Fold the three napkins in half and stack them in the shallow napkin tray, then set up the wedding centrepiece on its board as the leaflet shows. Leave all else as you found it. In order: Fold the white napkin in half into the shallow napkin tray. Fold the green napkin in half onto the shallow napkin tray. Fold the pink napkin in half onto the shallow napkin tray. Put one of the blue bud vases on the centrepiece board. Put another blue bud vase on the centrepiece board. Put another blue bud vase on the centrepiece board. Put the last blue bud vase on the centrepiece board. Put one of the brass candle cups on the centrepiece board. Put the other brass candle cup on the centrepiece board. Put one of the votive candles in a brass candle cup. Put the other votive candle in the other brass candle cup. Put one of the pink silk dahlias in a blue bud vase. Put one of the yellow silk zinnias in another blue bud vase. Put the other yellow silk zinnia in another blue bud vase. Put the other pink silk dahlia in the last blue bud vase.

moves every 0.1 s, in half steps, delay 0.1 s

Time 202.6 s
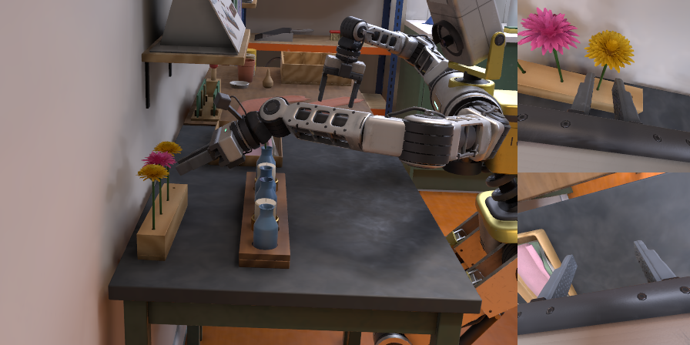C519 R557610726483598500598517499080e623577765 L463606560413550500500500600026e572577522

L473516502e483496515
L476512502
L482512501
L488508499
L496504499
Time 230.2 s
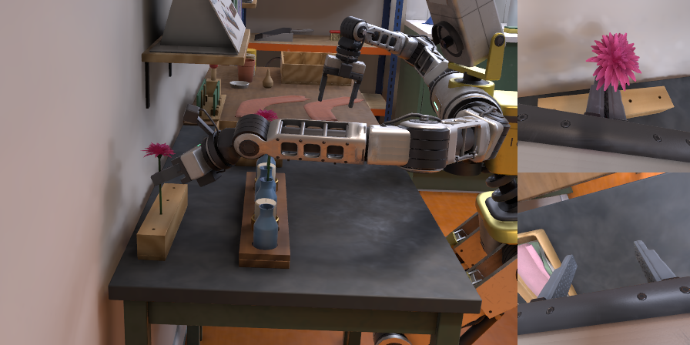C519 R557610726483599500599517499080e623577765 L454605543419550530535500594003e571579522

L501450498
L507454495500498500500
L515460491
L526464483500498500500
L537466476500496500500
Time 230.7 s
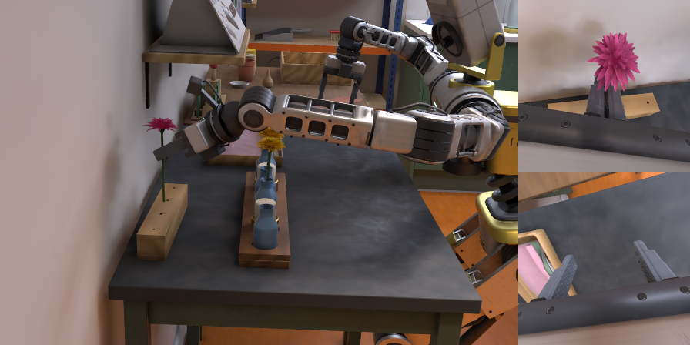C519 R557611726483599500599517499080e623577765 L457593542419550529534500594003e572575522

L543470475500494500500e543490475
L544476476500494500500
L543480478500494500500
L542486479500492500500
L543488480500488500500
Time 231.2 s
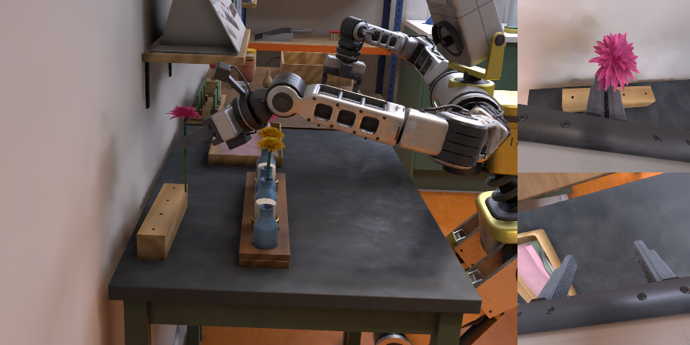C519 R557611726483599500599517499080e623577765 L468586536417550525529500596002e583574516

L545490482500484500500
L548490481501482498500
L549490480501480498500
L550490478500478500500
L550492481500480500500
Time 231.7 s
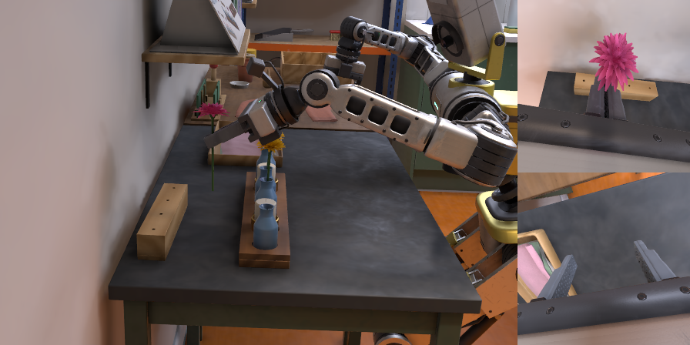C519 R557611726483599500599517499080e623577765 L481583530414550511512500599002e594579510

L549496483498482499500
L548498484498484499500
L545498485500488500500
L544498486500494500500
L545502492
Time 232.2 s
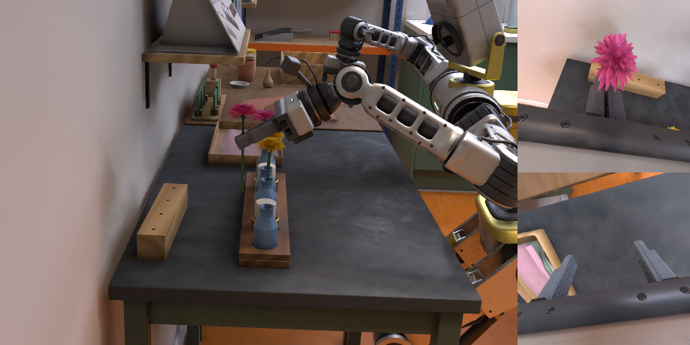C519 R557610726483599500599517499080e623577765 L494582526413550498498500600002e602586508

L545508495
L538510497
L527508498501498498500e512526501
L514504498e502516501
L506500499500500500500e506506499
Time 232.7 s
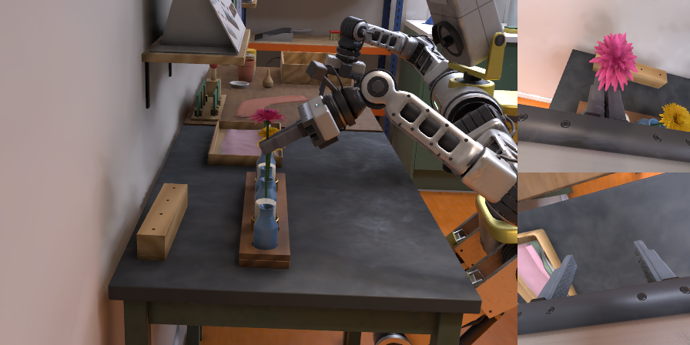C519 R557610726483599500599517499080e623577765 L504584525413550497497500600002e609594507

Le503500500
L499500502
hold
hold
L500506500
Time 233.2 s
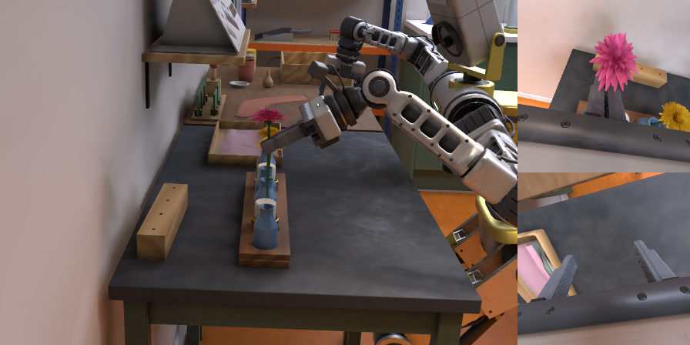C519 R557610726483599500599517499080e623577765 L504584525413550497497500600002e609595507

L498510499
L497514500
L499516502
L499518502
L500518500
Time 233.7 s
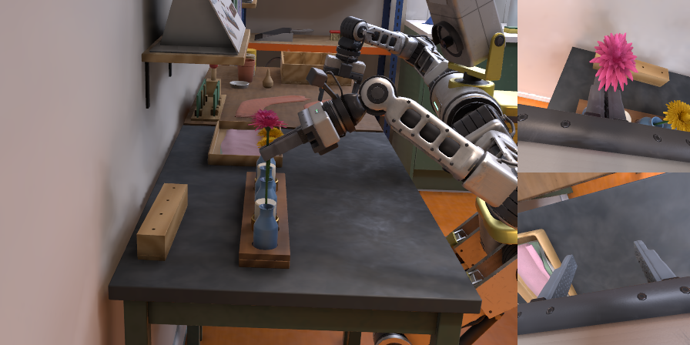C519 R557610726483598500598517499080e623577765 L504587525413550497497500600002e610596507

L500520500
L500522500
L500524500
L500524500
L500524500
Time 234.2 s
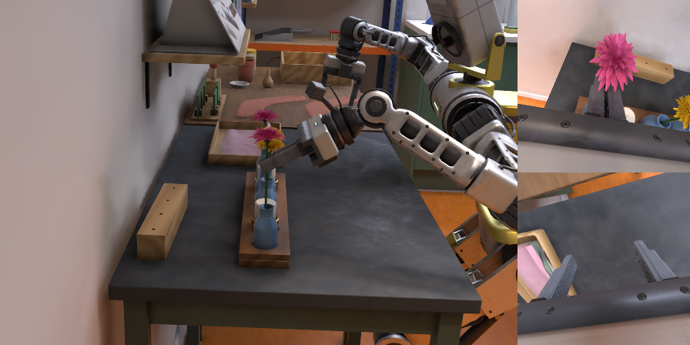C519 R557610726483599500599517499080e623577765 L503593525413550497497500600002e612598507

L500526500
L500528500
L500530500
L500530500e509514502
L501528498e505516504
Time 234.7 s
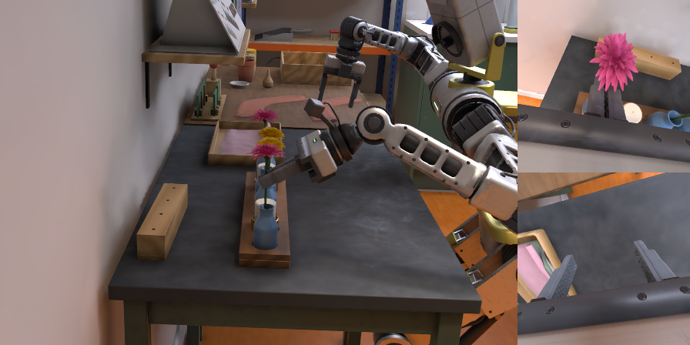C519 R557610726483599500599517499080e623577765 L503600525413550497497500600002e615600507

L500524500
L500522500
L500518500
L500510500
hold
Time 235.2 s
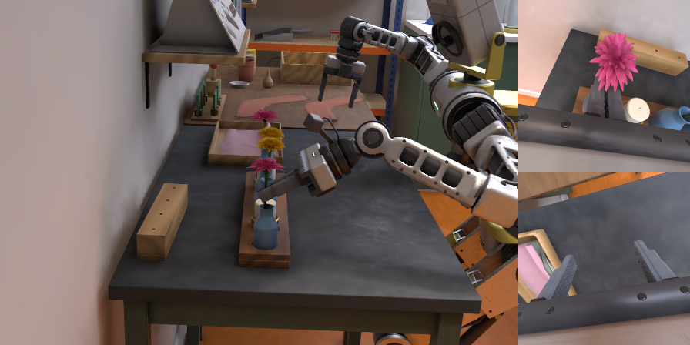C519 R557611726483599500599517499080e623577765 L503606525413550497497500600002e617602508

L500502500
hold
hold
L500500500500500500524
hold
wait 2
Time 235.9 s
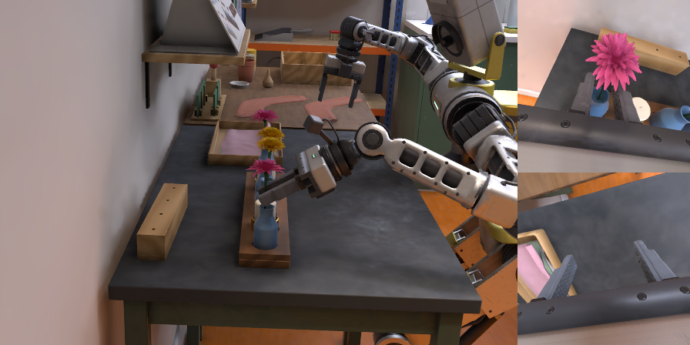C519 R557610726483599500599517499080e623577765 L503606525413550497497500600026e617602508

hold
hold
L508496499
L518494499
L529490502
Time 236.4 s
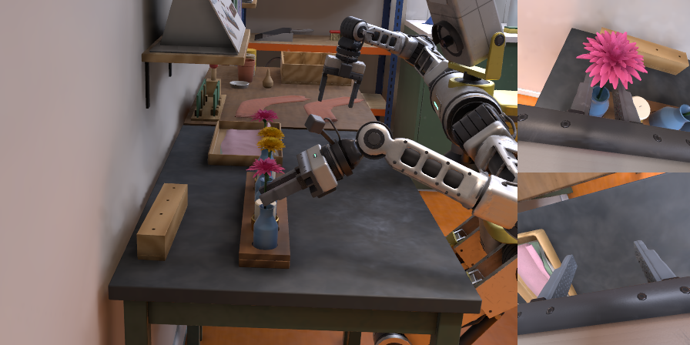C519 R557611726483599500599517499080e623577765 L505606525413550497497501600026e617603508

L536486503
L542484502
L546484500500500500506
L545480497e523528510
L546476493500500497512e519524508
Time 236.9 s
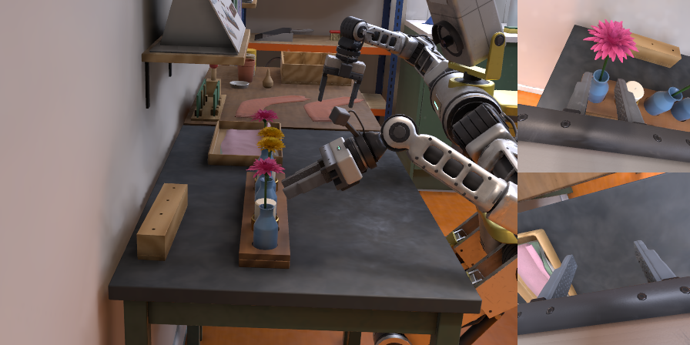C519 R557610726483599500599517499080e623577765 L515602525413550497497500600032e624608510

L548472484501498496500e515518507
L548468474501498496512e511514506
L547464469499496494500e505508504
L546466467501496493512
L543468468502496491500
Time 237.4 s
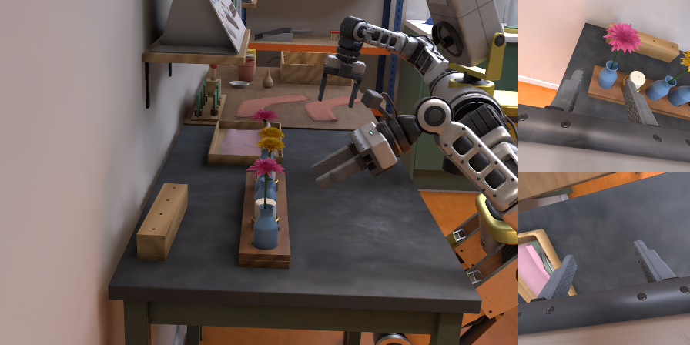C519 R557610726483598500598517499080e623577765 L528593520415553495495500600068e627613512

L536470470501496493512
L524476478499496494500
L515486484
L507494491
L502498497
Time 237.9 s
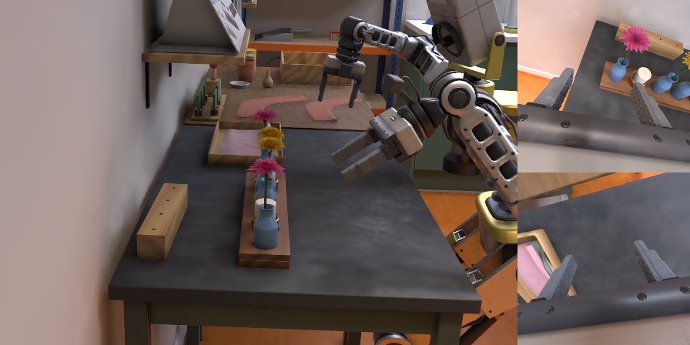C519 R557611726483599500599517499080e623577765 L536587513418557493492500600080e627611511

hold
hold
hold
hold
hold
